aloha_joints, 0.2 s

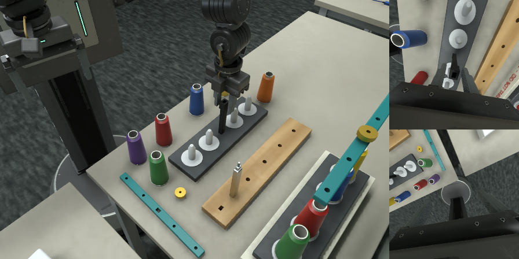R joints 130 12 -86 114 -84 40 -164, 382 -60 332, 0 0 -100, 0 -100 0, 110. L joints 122 42 -125 118 -68 14 85, 469 314 137, 0 0 -100, 97 23 0, 36. Torso joints 631. Base. Camera 924 -100 715, -55 38 -75, 57 82 0
[2.124, 0.734, -2.189, 2.058, -1.185, 0.250, 1.477, 0.33, 2.265, 0.205, -1.499, 1.987, -1.459, 0.705, -2.864, 1.00, 0.631, 0.000, 0.000, 0.000]

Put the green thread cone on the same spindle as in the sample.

[2.157, 0.735, -2.176, 2.059, -1.207, 0.285, 1.477, 0.33, 2.265, 0.207, -1.498, 1.991, -1.459, 0.705, -2.861, 1.00, 0.631, 0.000, 0.000, 0.000]
